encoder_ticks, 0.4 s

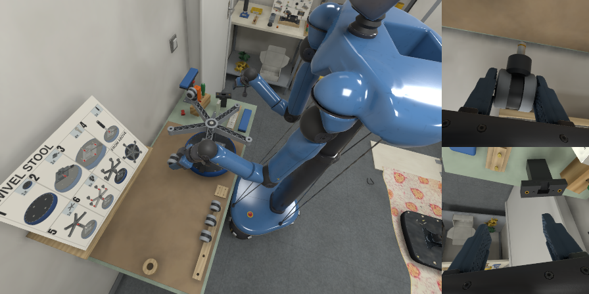R joints 23 -13 130 -23 -91 37, 366 -430 263, 23 -52 -82, 91 41 0, 72. L joints 8 3 124 7 -86 -10, 557 251 325, 66 -4 -75, 7 100 2, 51. Torso joints 750. Base. Camera 310 678 1129, 7 -57 -82, -97 -22 7
2305,1902,3533,1785,1016,2473,72,2133,2082,3455,2129,1070,1934,51,750,0,0,2048

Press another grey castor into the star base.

2306,1901,3532,1785,1016,2472,72,1966,2203,3397,2016,1026,2076,41,750,0,0,2048
